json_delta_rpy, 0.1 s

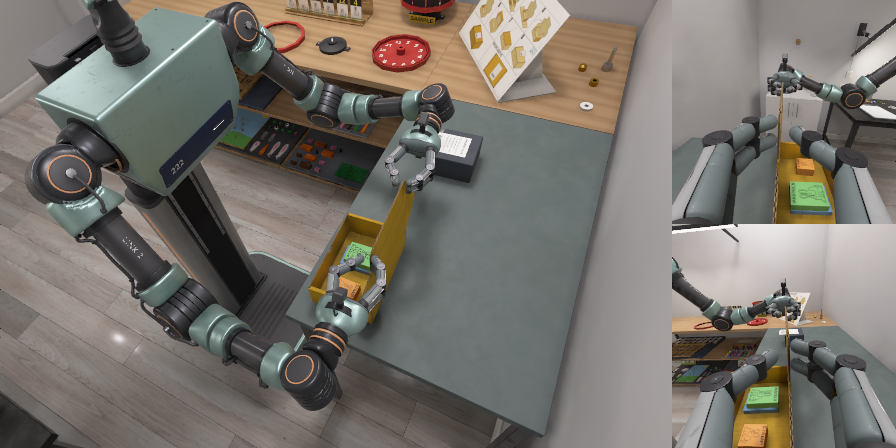R 554 -68 1083, -9 99 -9, 100 9 -1, 13, tips 0 -15 145, 12 15 146, -12 14 146. L 535 142 1082, 9 -99 -9, -100 -9 1, 12, tips 0 15 144, 12 -15 146, -12 -15 146. Base. Camera 768 -406 1764, -37 46 -81, 87 49 -11

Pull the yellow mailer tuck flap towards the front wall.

{"right": {"position": {"x": -0.4, "y": 1.6, "z": 0.0}, "grip": 0.06, "thumb": {"thumb_x": 0.0, "thumb_y": 1.4, "thumb_z": -0.2}}, "left": {"position": {"x": 0.6, "y": -1.8, "z": 0.0}, "grip": 0.06, "index": {"index_x": 0.0, "index_y": 1.8, "index_z": -1.1}, "middle": {"middle_x": 0.0, "middle_y": 1.9, "middle_z": -1.1}}}
